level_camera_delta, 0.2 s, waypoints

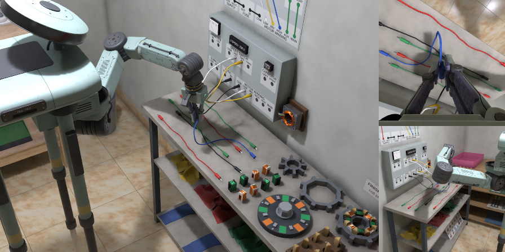R 46 1088 1433, 13 99 8, -87 8 48, 10. Base. Camera 1223, 1 62 78, 100 -1 0

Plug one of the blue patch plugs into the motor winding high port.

R562489495504522503490 B500500500
